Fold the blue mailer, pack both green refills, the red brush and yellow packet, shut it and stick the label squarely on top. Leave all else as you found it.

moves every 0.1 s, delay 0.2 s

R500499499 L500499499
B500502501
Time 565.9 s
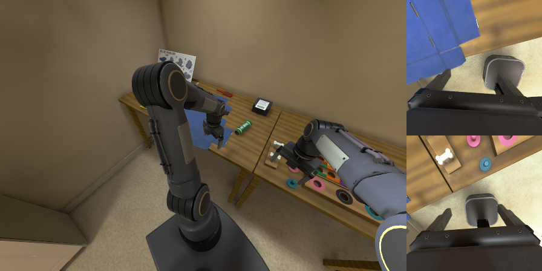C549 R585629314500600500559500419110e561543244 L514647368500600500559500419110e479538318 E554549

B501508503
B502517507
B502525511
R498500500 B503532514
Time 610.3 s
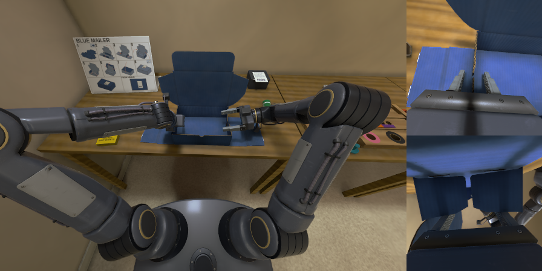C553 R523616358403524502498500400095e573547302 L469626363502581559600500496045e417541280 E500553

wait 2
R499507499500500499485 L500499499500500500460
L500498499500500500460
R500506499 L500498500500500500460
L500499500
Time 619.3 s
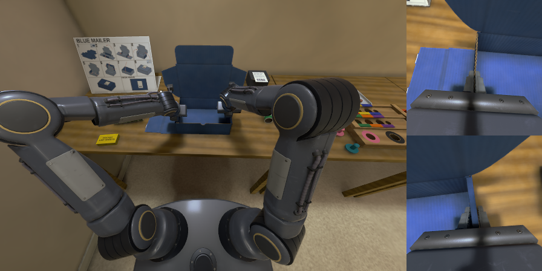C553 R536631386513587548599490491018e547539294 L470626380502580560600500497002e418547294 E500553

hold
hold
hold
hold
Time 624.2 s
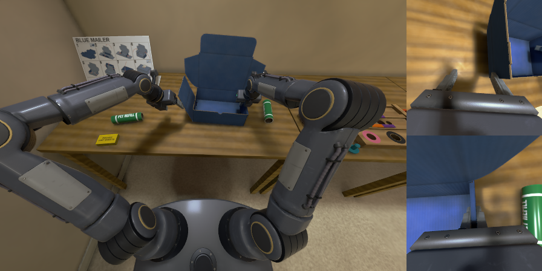C553 R556627399500587549600503493010e565543299 L469611377535584541594470481079e407550287 E500553

L525494520499497504500e523505527
L523498517500496507500
L522503516501495509500
L522508515501494511500
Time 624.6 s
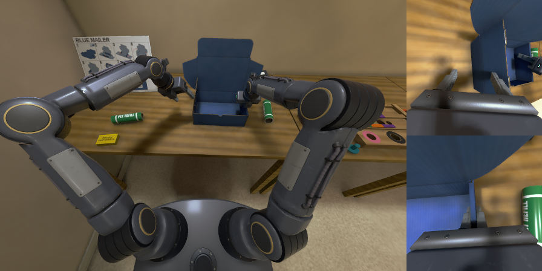C553 R556628399502586550600501496009e564543299 L481606387539584537592466481079e413555300 E500553

L521513515501494512500
L518517515501494512500
L514520515501494511500
L510522516501494511500
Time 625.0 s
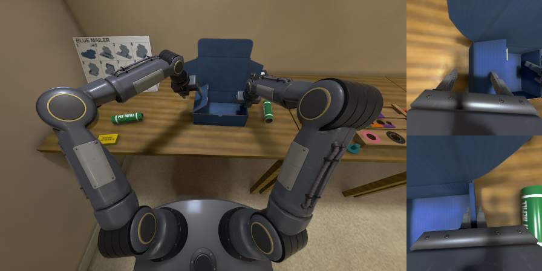C553 R556628399502586551600500495009e563543299 L490609393523589540597481487079e427556309 E500553

L504523516501495510500
L497524513501496507500
L491523509501498504500
L492515505
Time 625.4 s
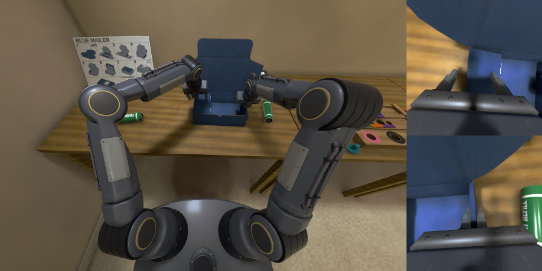C553 R556628399503586551600500494009e563543299 L494618400506591541600496495079e439559317 E500553

hold
L498502500
hold
hold
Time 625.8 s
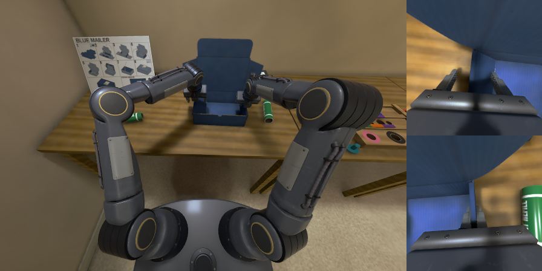C553 R556628399503586551600500495009e563543299 L492624403502591542600499496079e440562319 E500553

L497502499502499501460
L496504498503499502460
L496507496504499503460
L496508495505498503500
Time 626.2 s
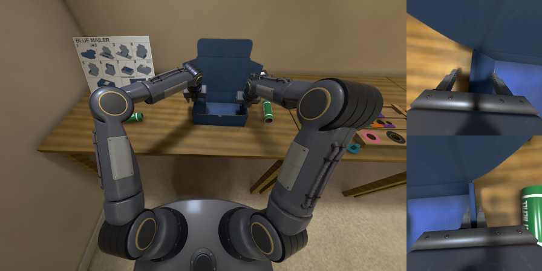C553 R556628399502586551600500495009e563543299 L492624403502590543600500497079e440561318 E500553

L496507495504499502460
L496504496503500501460
L497501498502500499467
L498501499500501498500
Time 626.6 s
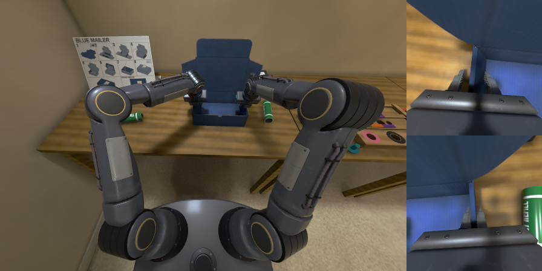C553 R555628399501586551600500497009e564543298 L491628401498587549600503498040e440559316 E500553

L497500500500501499500e493504502
L498502499500501501500
hold
R502500499499500500500
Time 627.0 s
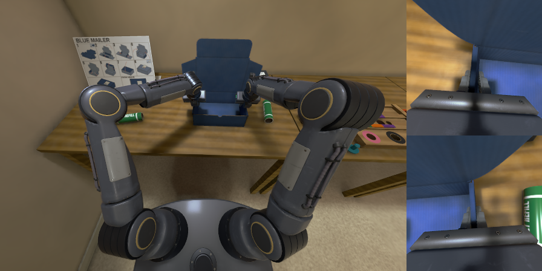C553 R555628399501586551600501497009e564543299 L491627401503586550600498497017e437559316 E500553

hold
hold
L497502498500498507511
L495502499500496511500
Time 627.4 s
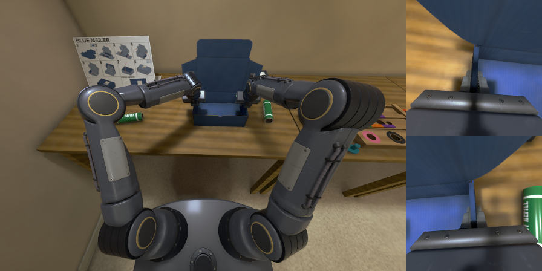C553 R556628399501586551600500497009e564543298 L491628401504586551600497497013e437559316 E500553

hold
L496502500500498507500
hold
L498500499500499502500
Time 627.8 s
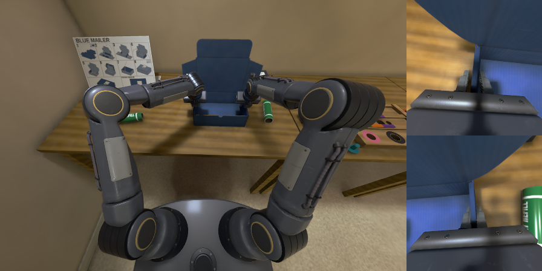C553 R556628399501586551600500497009e564543299 L490628401496586551600504500025e440559316 E500553

hold
hold
L499500499499501498482
L500500499499502496500
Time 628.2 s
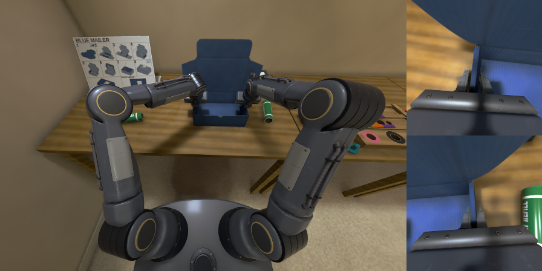C553 R556628399501586551600500497009e564543298 L490628401493586551600507501025e441559316 E500553

L500500499500503496500
L499499499
L500500499500501499500
L500500499500501499500
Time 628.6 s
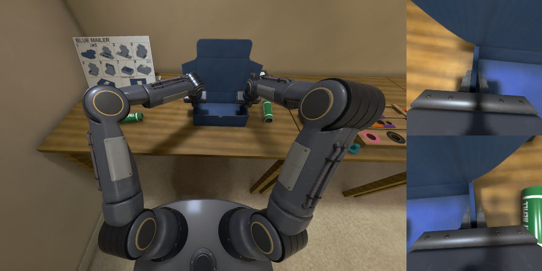C553 R556628399501586551600500497009e564543298 L491628401499586550600502498010e438559316 E500553

hold
hold
L498501499500498504507
L497502499500496507500
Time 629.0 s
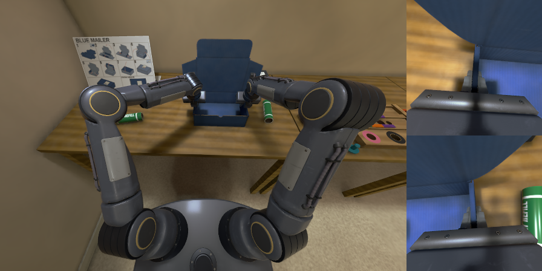C553 R556628399501586551600500497009e564543298 L491628401502586551600500497009e437559316 E500553

L496504500500495509500
L497507500500494510500
L497512500
L499513499
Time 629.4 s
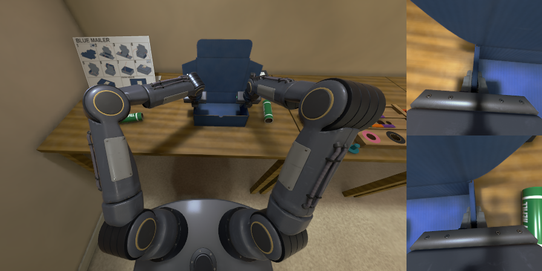C553 R556628399501586551600500497009e564543299 L491628401496586550600505499012e440559316 E500553

L499518499
L499523499
L499523499
hold
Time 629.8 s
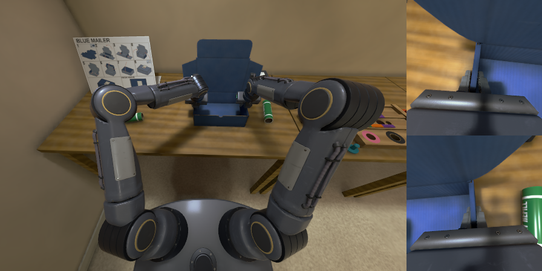C553 R556628399501586551600500497009e564543299 L490630401490586551599510502018e443559318 E500553

hold
L499520500500499502506
L499521500
L499521500501499501500
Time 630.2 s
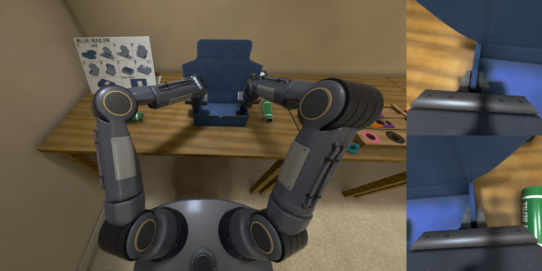C553 R556628399501586551600500497009e564544300 L490631401490586550599510502017e443560318 E500553

hold
hold
hold
hold
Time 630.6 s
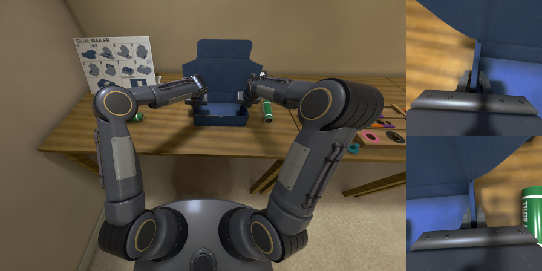C553 R556628399501586551600500497009e564544300 L490632401490587548599510502024e443560319 E500553

hold
R499501499499500500540 L500513502504500500540
R499500499499500500540 L501507502504501498540
R499500499499500500540 L501499502505503495540
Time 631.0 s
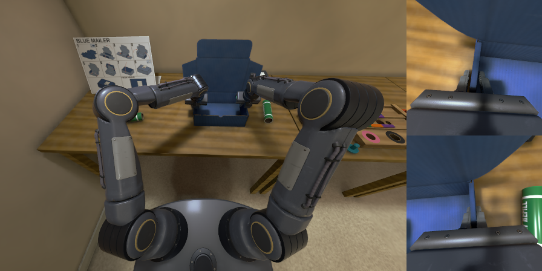C553 R556628399501586551600500497009e564544300 L490632401490588547599510502024e443561319 E500553

R499497498499500500540 L501489502505504494539
R499484496499500500540 L500474498504503495500
R499467492500500500540 L501458493503502496500e488487487
R499454488500500500526 L501448488
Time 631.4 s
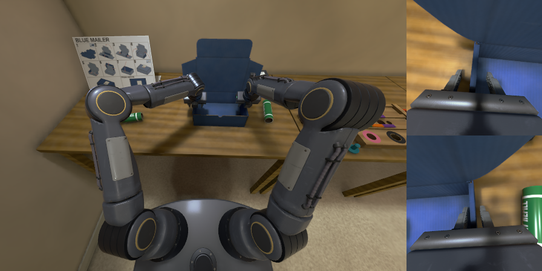C553 R556627398501587550600500497035e564543298 L491629400498587549600503498063e440559317 E500553

R500447487 L500445487
R500452489 L500452488500500499500
R500466491 L500466492
R499482495 L499482496
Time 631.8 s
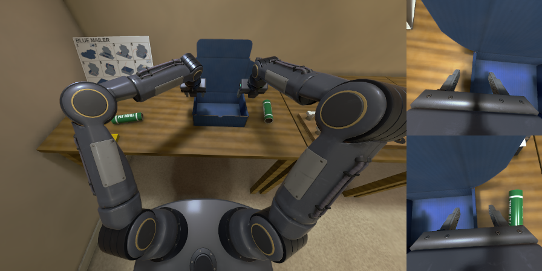C553 R556607394501586550600500497068e566539290 L491607396501586550600500497068e437553310 E500553

L500493498
hold
hold
hold
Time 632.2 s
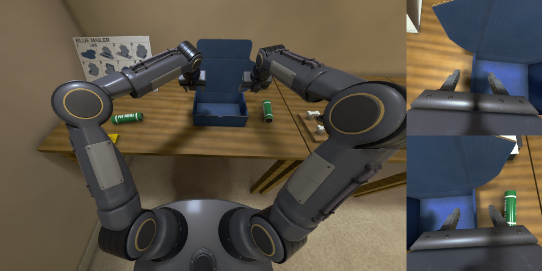C553 R556600392501587550600500497068e567537286 L491600394502587550600500497068e437550307 E500553

hold
L499500499
L499501499
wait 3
R500498499 L500498499
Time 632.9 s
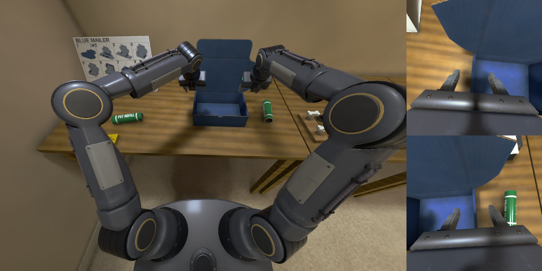C553 R556601392501587550600500497068e567537286 L491601394502587550600500497068e437550307 E500553

R500494499e499496501 L500495499e499498502
R500489499e499491501 L500490499e499492502
R499485499e500485502 L499485499e500486501
R499481499e500482502 L499480499e500482501
R500477499e499480501 L500476499e501480501
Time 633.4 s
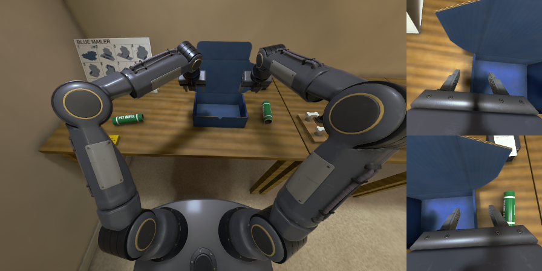C553 R556600392501587550600500497068e566538286 L491600394502587550600500497068e437551307 E500553

R500475499e499480501 L500475499e501480501
R500475499e500480501 L500475499e501480501
R500478499e500480501 L500478499e501480501
R500479499e500480502 L500480499e501480501
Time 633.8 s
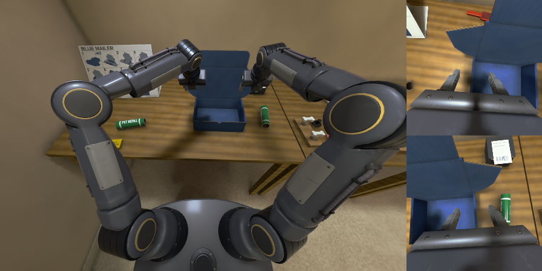C553 R556599392501587550600500497068e566538286 L491599394502587550600500497068e437552307 E500553

R499479499e499480502 L500480499e500480501
R499478500e499480502 L500478499e500480501
R500480499e499480502 L499479499e500481501
R500479499e500480501 L499479499e500481501
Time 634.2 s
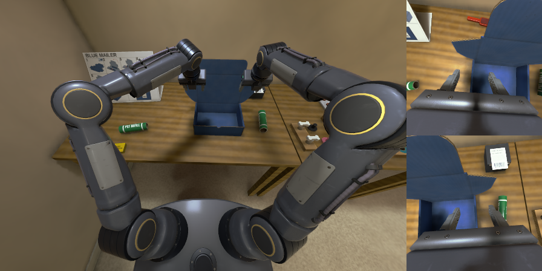C553 R556599392501587550600500497068e567538286 L491599394502587550600500497068e437552307 E500553

R500479499e500480501 L500480499e501480501
R500478499e500480502 L500479499e501480501
R500481499e500481502 L500480499e500481501
R499479499e499480502 L500479499e500481501
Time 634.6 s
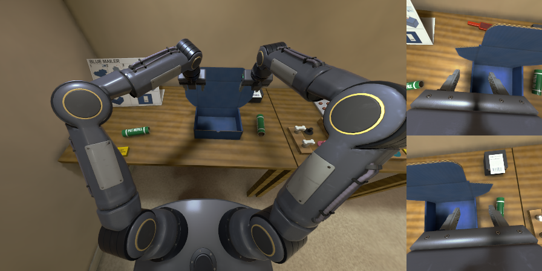C553 R556599392501587550600500497068e567538286 L491599394502587550600500497068e437551307 E500553

R499478499e499479501 L500478499e500480501
R500478499e500479501 L499479499e500480501
R500478499e500480501 L499479499e501480501
R500480499e499481501 L500479499e501480501
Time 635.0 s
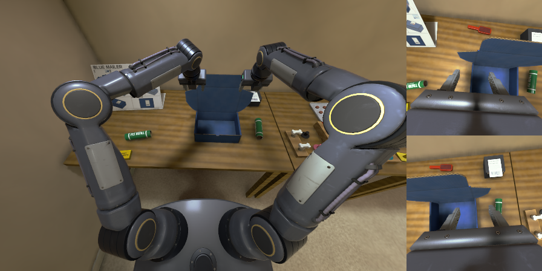C553 R556599392501587550600500497068e566538286 L491599394502587550600500497068e437552307 E500553

R499479499e499480501 L500478499e501480501
R499480499e500480502 L500479498e500480501
R499478499e500480501 L500479498e500480501
R500480499e500480501 L500480499e500481501
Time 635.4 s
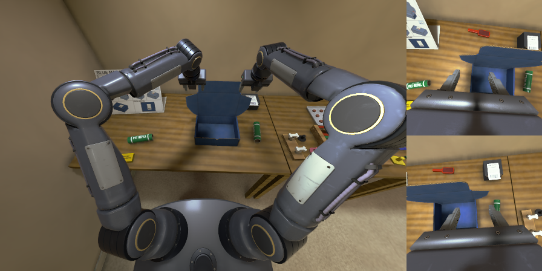C553 R556599392501587550600500497068e566538286 L491599394502587550600500497068e437552307 E500553

R500482499e499480502 L499483499e500481502
R500489498e499484502 L499489499e500485502
R500494498e500491502 L499493499e500492502
hold
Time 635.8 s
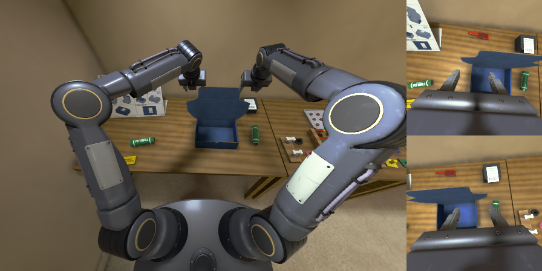C553 R556600392501587550600500497068e566538286 L491600394502587550600500497068e437552307 E500553

R500498499 L500499499
hold
hold
hold
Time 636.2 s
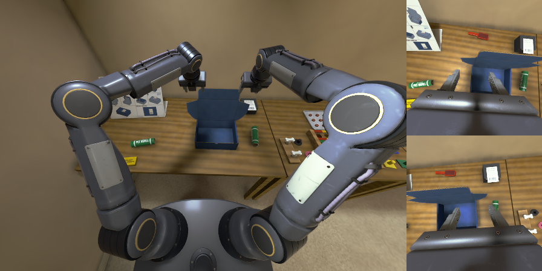C553 R556601392501587550600500497068e567537286 L491601394502587550600500497068e436551307 E500553

B502501501
B507505504
B515511508
B524517512
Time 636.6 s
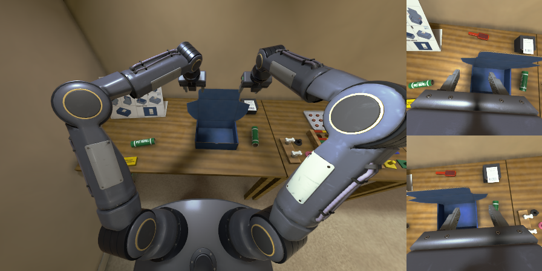C553 R556600392501587550600500497068e567537286 L491601395502587550600500497068e436551308 E500553

B532523515
B537527518
B543532522
B547535524
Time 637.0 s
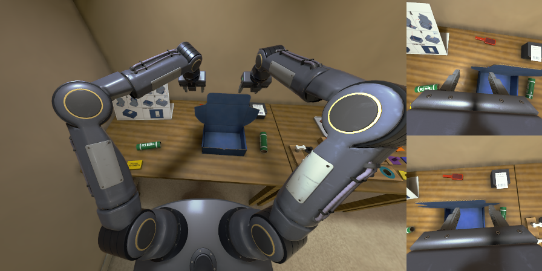C553 R555601393501587550600500497068e568537284 L490601395502587550600500497068e438551306 E500553

B552539526
B553540527
B554540528
B554540528
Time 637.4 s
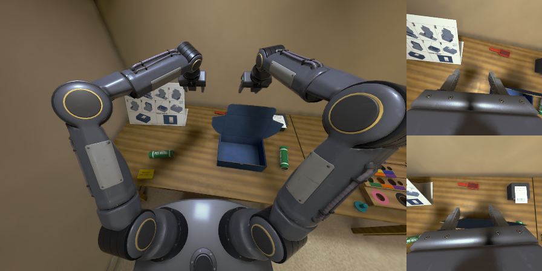C553 R556601392501587550600500497068e569537282 L491601395502587550600500497068e439551305 E500553

B552539527
B551538526
B547534524
B543532522
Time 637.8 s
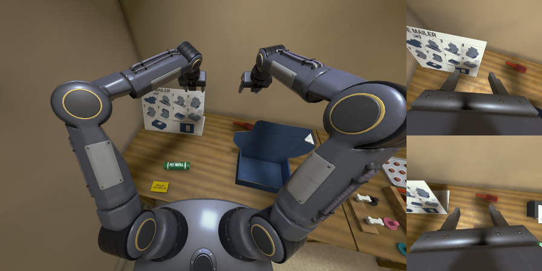C553 R556601392501587550600500497068e569537282 L491601394502587550600500497068e439551305 E500553

B535526518
B530522515
B523516511
B515511508
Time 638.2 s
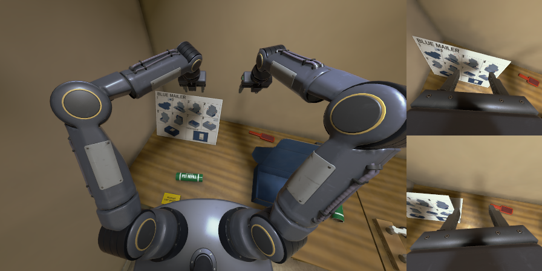C553 R556600392502587550600500497068e569537283 L491601394502587550600499497068e438551305 E500553

B507505504
hold
hold
hold
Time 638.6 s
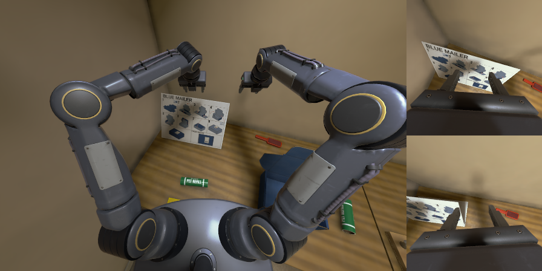C553 R556601392502587550600500497068e567537285 L491601394502587550600500497068e437550307 E500553

hold
hold
hold
hold
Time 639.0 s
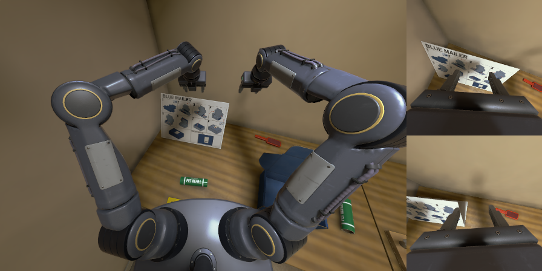C553 R556601392501587550600500497068e567537286 L491601394502587550600500497068e436551307 E500553

R509509496498508506507 L483489500495499501500
R519521492495516513500 L466480502490498501500
R529533489492524518500 L461476503488498500500
R536540488490530520500 L464478502489498500500
R539544487489533520500 L478486501494499500500
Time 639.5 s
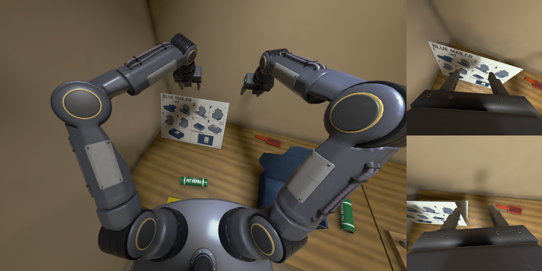C553 R560605391499588547598509485068e568538287 L484596395500590544600500498068e435551308 E500553

R540545488488534518500
R540544489488534515500 L499499498
R540544490487534513500
R540543491487534511500
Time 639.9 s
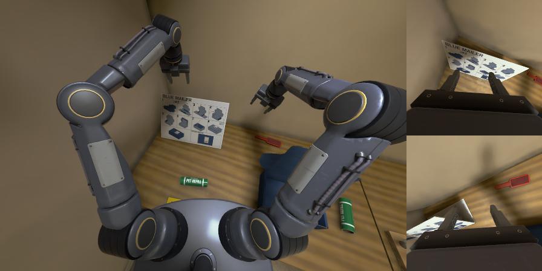C553 R576624386492594534574529439075e573542293 L474591396500594534600500500068e435553310 E500553

R542544492487535508500
R541543493488535505500
R542544494488536502500
R541543495489535500500
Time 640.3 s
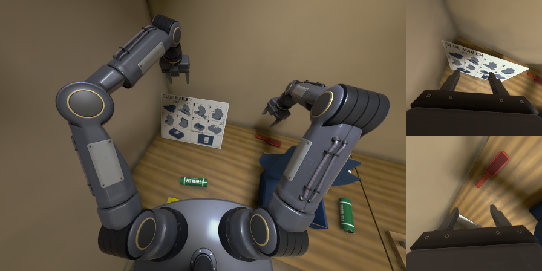C553 R594643383490597520528522406075e576551304 L474590396500594534600500500068e435553309 E500553

R540544495489535498500
R530537497491529496500
R517529498494521496500
R507515498497512497500
